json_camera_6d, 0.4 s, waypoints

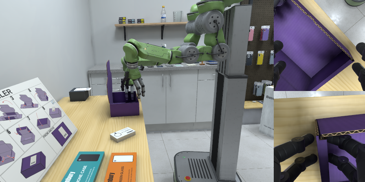R -49 47 1264, 3 98 19, 1 19 -98, 16, tips 18 -15 144, 18 17 144, -18 18 145, -18 -11 144. L -23 3 1061, 0 88 47, 72 32 -62, 112, tips 18 64 147, 18 -64 147, -18 -64 147, -18 64 146. Base. Camera 404, -4 -96 -26
{"right": {"position": [-0.049, 0.047, 1.264], "rotation": [0.999, -0.035, 0.000, 0.007, 0.191, -0.982], "gripper": 0.016, "thumb": [0.018, -0.015, 0.144], "index": [0.018, 0.017, 0.144], "middle": [-0.018, 0.018, 0.145], "ring": [-0.018, -0.011, 0.144]}, "left": {"position": [-0.023, 0.003, 1.061], "rotation": [0.696, -0.338, 0.633, 0.718, 0.324, -0.616], "gripper": 0.112, "thumb": [0.018, 0.064, 0.147], "index": [0.018, -0.064, 0.147], "middle": [-0.018, -0.064, 0.147], "ring": [-0.018, 0.064, 0.146]}, "base": [0.000, 0.000, 0.000]}

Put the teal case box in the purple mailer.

{"right": {"position": [-0.049, 0.020, 1.257], "rotation": [0.999, -0.034, 0.001, 0.007, 0.190, -0.982], "gripper": 0.028, "thumb": [0.018, -0.022, 0.147], "index": [0.018, 0.022, 0.146], "middle": [-0.018, 0.023, 0.146], "ring": [-0.018, -0.023, 0.146]}, "left": {"position": [-0.014, 0.017, 1.029], "rotation": [0.464, -0.328, 0.823, 0.886, 0.150, -0.439], "gripper": 0.112, "thumb": [0.018, 0.064, 0.147], "index": [0.018, -0.064, 0.147], "middle": [-0.018, -0.065, 0.147], "ring": [-0.018, 0.065, 0.147]}, "base": [0.000, 0.000, 0.000]}
